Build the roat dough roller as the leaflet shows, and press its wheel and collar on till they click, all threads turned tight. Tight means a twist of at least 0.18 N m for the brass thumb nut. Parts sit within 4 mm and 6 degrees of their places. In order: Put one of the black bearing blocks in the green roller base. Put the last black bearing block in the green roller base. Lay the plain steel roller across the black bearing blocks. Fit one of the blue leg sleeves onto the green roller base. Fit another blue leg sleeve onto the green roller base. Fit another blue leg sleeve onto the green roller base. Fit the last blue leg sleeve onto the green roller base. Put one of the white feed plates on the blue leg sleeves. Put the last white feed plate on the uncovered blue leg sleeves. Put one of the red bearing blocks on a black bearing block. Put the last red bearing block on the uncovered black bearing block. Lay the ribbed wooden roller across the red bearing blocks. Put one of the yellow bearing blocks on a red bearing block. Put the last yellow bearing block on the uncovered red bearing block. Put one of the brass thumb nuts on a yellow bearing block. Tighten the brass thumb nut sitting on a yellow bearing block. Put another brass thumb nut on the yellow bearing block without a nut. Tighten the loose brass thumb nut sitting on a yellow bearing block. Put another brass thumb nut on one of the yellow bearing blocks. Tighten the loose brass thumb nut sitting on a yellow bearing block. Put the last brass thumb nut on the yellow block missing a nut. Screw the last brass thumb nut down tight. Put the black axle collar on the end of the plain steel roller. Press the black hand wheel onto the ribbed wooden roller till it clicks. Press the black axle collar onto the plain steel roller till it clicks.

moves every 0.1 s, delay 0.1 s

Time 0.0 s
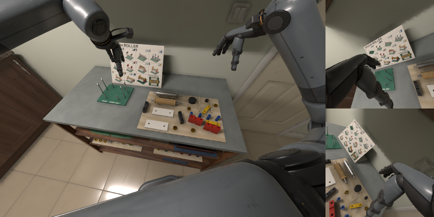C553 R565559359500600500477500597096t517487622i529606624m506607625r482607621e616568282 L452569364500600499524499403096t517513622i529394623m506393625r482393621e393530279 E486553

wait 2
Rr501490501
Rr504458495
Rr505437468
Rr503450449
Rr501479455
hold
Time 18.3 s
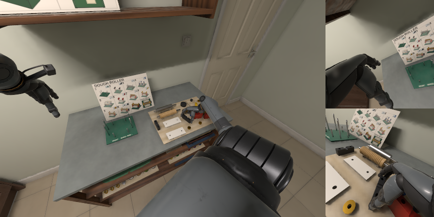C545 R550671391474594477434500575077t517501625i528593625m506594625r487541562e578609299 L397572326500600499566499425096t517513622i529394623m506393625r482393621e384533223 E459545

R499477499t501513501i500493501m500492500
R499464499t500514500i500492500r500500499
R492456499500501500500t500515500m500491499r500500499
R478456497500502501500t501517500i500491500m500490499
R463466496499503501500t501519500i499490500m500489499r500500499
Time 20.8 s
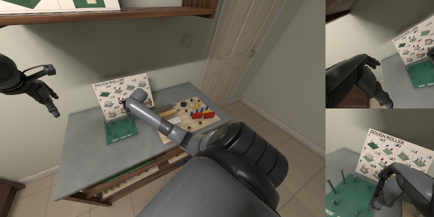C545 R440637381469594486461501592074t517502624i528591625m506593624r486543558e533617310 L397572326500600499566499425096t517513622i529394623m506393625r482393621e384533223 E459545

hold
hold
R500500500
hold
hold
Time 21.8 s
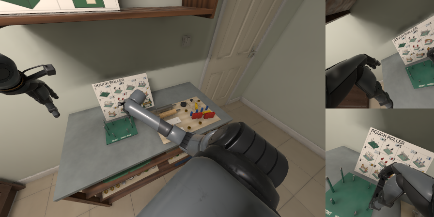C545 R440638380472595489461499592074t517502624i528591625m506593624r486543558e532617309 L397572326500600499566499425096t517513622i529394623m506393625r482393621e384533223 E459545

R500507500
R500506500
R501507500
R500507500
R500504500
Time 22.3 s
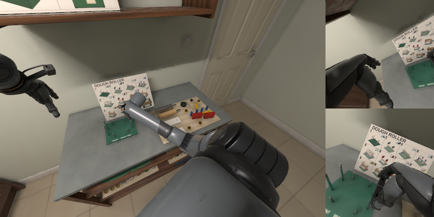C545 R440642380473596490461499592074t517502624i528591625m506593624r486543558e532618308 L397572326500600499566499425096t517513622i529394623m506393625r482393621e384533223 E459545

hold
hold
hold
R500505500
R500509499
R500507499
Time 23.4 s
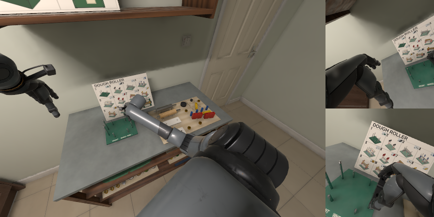C545 R440646380473596490461499592073t517502624i528591625m506593624r486543557e533618308 L397572326500600499566499425096t517513622i529394623m506393625r482393621e384533223 E459545

R500517500
R500526500
R500532500
R501535500
R501534500
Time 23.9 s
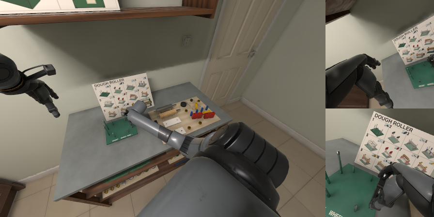C545 R440658380473596489461499592073t517502624i528591625m506593624r486543557e532619306 L397572326500600499566499425096t517513622i529394623m506393625r482393621e384533223 E459545

R501529500
R501526498i500490501m500488499
R501522498
R500514498t499526500i500489501
Ri500488500
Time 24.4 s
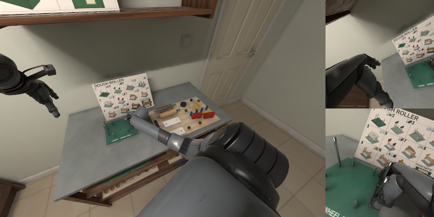C545 R440669381471595489460499592074t518501624i528591625m506592624r486543557e531620304 L397572326500600499566499425096t517513622i529394623m506393625r482393621e384533223 E459545

Ri500489500
R500505498501501497500i500489500
Ri500489500
Rt499526499i500489500
R501503499500500500500i500489500
R501500500499500502500i500489501
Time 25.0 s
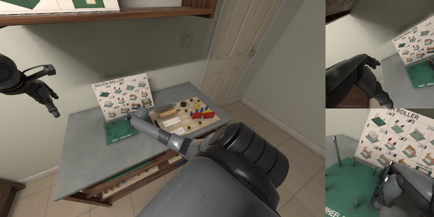C545 R440670381470595489461499592074t517501624i528591625m506592624r486543557e531620304 L397572326500600499566499425096t517513622i529394623m506393625r482393621e384533223 E459545

R502500500499501503500i500488501
R502500500499501503500i500489501
R501501500i500489500
R502502500i500489500
R502503500i500489500
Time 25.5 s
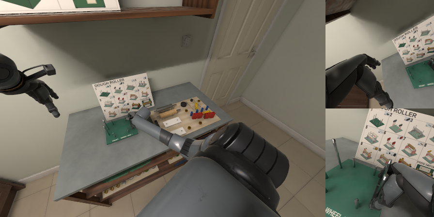C545 R440670380465593487461499592073t516502624i528591625m506592624r486543557e533620303 L397572326500600499566499425096t517513622i529394623m506393625r482393621e384533223 E459545

R502504500i500489500 L501500501
Ri500489500 L501500501
R502501501i500489500
Ri500489501
Ri500489501
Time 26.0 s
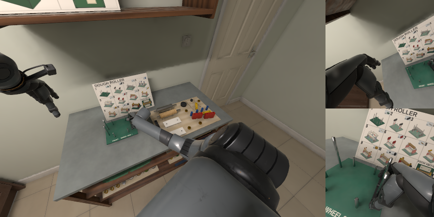C545 R440671380465593487461499592073t516502624i528591625m506593624r486543557e533620303 L397572326500600499566499425096t517513622i529394623m506393625r482393621e384533224 E459545

Rt500519500i500491500m500490499
R501501501t500506501i500497500m500496500 L500500500
Rt500499500i500501500m500501500
Rt500499500i500501500m500501500
Rt500499500i500502500m500502500
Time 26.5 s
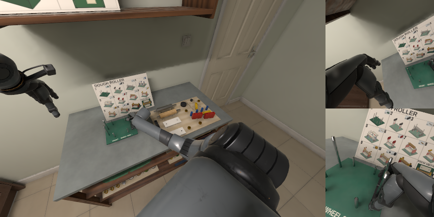C545 R440671380465593487461499592077t517500624i528593625m506594624r486543557e532620303 L397572326500600499566499425096t517513622i529394623m506393625r482393621e384533223 E459545

R501499500t500499500i500502500m500502500
Rt500495500i501506500m500506500r500499502
Rt500494499i501508500r500499505
Ri500505500r500498506
Rt500499500i500501500r500498506
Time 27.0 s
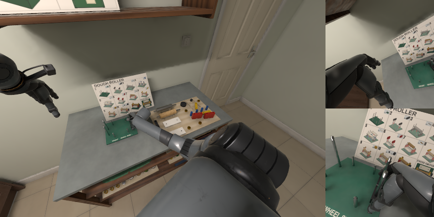C545 R441671380465593487461499592090t517494624i529602625m506600624r487542560e533620303 L397572326500600499566499425096t517513622i529394623m506393625r482393621e384533223 E459545

Ri500499500r500499505
Ri500499500
Rr500500502
hold
hold
R500492500t500497499i500502500m500503500
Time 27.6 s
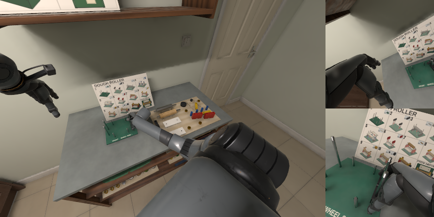C545 R440671380465593487461499592090t517493624i528600625m506600624r487540567e533620303 L397572326500600499566499425096t517513622i529394623m506393625r482393621e384533223 E459545

R501483500
R501469500
R500457500
R500449500
R502447500500500499500
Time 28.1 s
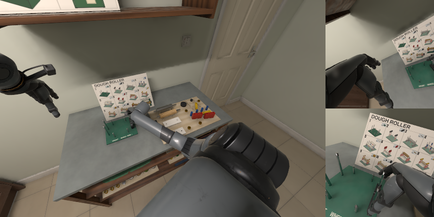C545 R441655381465593487461498592096t516491623i529602625m506603624r487540567e534620304 L397572326500600499566499425096t517513622i529394623m506393625r482393621e384533223 E459545

R510450499
R522457499
R539475497
R554491497500500499500
R561501496499499498500
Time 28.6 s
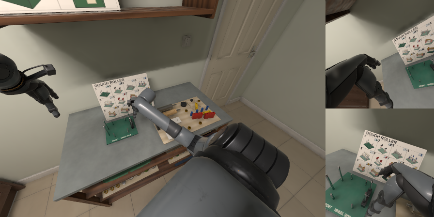C545 R454635380466593488462498592096t517491623i529602625m506603624r487540567e541619306 L397572326500600499566499425096t517513622i529394623m506393625r482393621e384533223 E459545

R561505496
R558513496
R554522496500500498500
R543532497
R530540498
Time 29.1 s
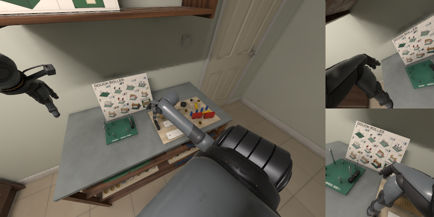C545 R485641377469594487461499592096t517491623i529602625m506603624r487540567e563619295 L397572326500600499566499425096t517513622i529394623m506393625r482393621e384533223 E459545

R516544500
R505543500
R500532500
R500520499
R500510500
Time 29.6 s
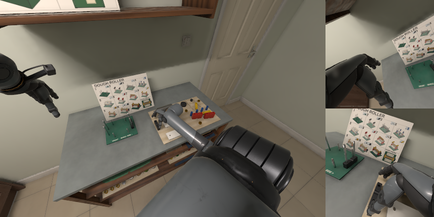C545 R491662377469594487461500592096t517490623i529602625m506603624r487540567e566620287 L397572326500600499566499425096t517513622i529394623m506393625r482393621e384533223 E459545

R500504500
R500501500
hold
hold
hold
R501506500499500500500
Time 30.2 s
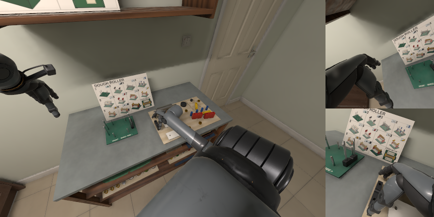C545 R491664377469594487461500592096t517490623i529602625m506603624r487540567e566620287 L397572326500600499566499425096t517513622i529394623m506393625r482393621e384533223 E459545

R501512500
R500515500
R500514500
R500510500
R500507500
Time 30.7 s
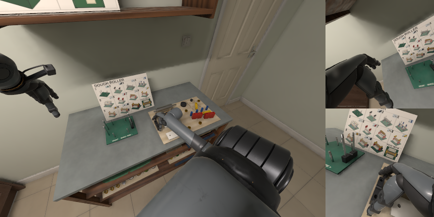C545 R491670377469594486461501592096t517490623i529602625m506603624r487540567e565621287 L397572326500600499566499425096t517513622i529394623m506393625r482393621e384533223 E459545

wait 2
Rm500500501
hold
Rt500506501i500497500m500496500
Rt500511501i499492500m500490500
Rt500513501i499489500m500489500
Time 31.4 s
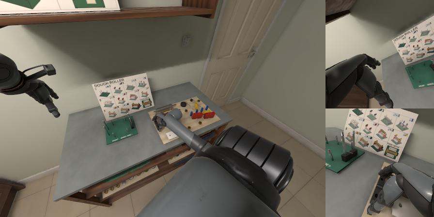C545 R491671377469594486461501592090t517494624i528599625m506601625r487540567e564621287 L397572326500600499566499425096t517513622i529394623m506393625r482393621e384533223 E459545

Rt500507500i499493500m500494500
Rt500505501i500499501r500500499
Rt501516501i500495501m500494500r500500497
Rt501527500i499489501m500489499
Rm500488499r500500497
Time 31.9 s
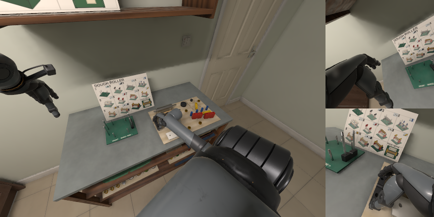C545 R491671377469594486461501592075t517502624i528594625m506594625r487540565e564621287 L397572326500600499566499425096t517513622i529394623m506393625r482393621e384533223 E459545

Ri499487500m500487499r500500497
Rr500500497
Rt502525499r500500497
Rr500500497
hold
R500499500r500501498
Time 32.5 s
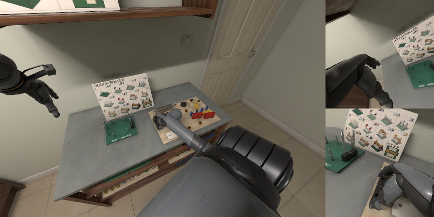C545 R491671377469594486461501592074t516503624i528592625m506594624r487540559e564621287 L397572326500600499566499425096t517513622i529394623m506393625r482393621e384533223 E459545

R500493500
R500483500500500500500
R500469499r500501499
R500457499
R497450499
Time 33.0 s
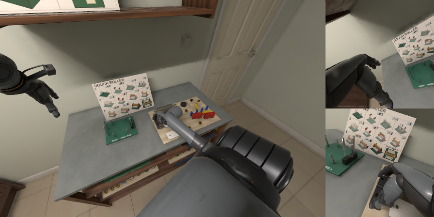C545 R491664377469594486461501592074t516503624i528592625m506594624r487541557e566620287 L397572326500600499566499425096t517513622i529394623m506393625r482393621e384533223 E459545

R492449499
R476456497
R459465494
R447475492
R442481491
